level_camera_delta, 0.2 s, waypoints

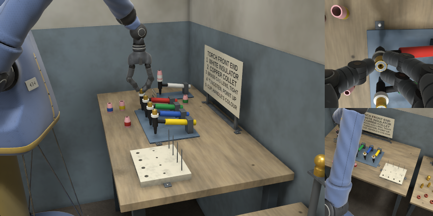R -113 471 1442, 0 100 0, 99 0 17, 8, tips 0 -17 177, 15 15 178, -15 13 177. Base. Camera 611, -1 37 93, 100 2 0

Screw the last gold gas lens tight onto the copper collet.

R500500502500574500492t500512495i500490496m500494498 B500500500
